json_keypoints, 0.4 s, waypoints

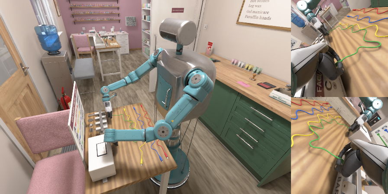R 490 -186 859, 0 1 -100, 7 100 1, 0, tips 18 37 105, 20 57 107, 7 45 63. L 491 91 859, -7 0 -100, 0 100 0, 0, tips 18 -37 105, 19 -57 107, 6 -45 63. Base. Camera 518 741 1640, -28 -79 -55, -94 33 0
{"right": {"points": [490.8, -186.3, 978.6, 489.6, -195.6, 858.5, 491.1, -175.7, 858.6], "thumb": [17.9, 37.3, 104.9], "index": [19.6, 57.0, 106.8], "middle": [6.5, 44.6, 63.3]}, "left": {"points": [499.8, 90.6, 978.4, 491.2, 100.7, 858.7, 491.2, 80.7, 858.7], "thumb": [18.0, -37.2, 104.8], "index": [18.6, -56.9, 107.0], "middle": [6.3, -44.5, 62.8]}, "base": [0.0, 0.0, 0.000]}

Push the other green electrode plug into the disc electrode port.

{"right": {"points": [498.5, -185.8, 978.3, 497.4, -195.1, 858.3, 498.8, -175.1, 858.4], "thumb": [19.8, 52.2, 96.2], "index": [21.9, 41.0, 95.0], "middle": [6.5, 44.6, 63.2]}, "left": {"points": [507.3, 90.5, 978.2, 498.9, 101.1, 858.5, 499.0, 80.2, 858.5], "thumb": [20.0, -52.2, 96.7], "index": [22.4, -40.1, 96.0], "middle": [6.3, -44.6, 62.7]}, "base": [0.0, 0.4, 0.000]}
